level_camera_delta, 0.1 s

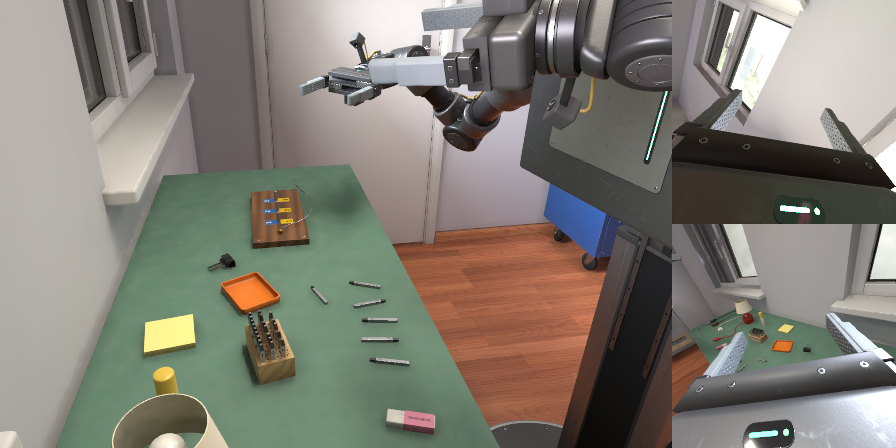R -17 230 1039, -59 7 -80, -80 -4 59, 110. L 72 65 511, -83 12 54, -50 28 -82, 110. Camera 527, 0 45 89, 100 1 0

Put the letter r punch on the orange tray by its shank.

R500500500 L475539507528488480460
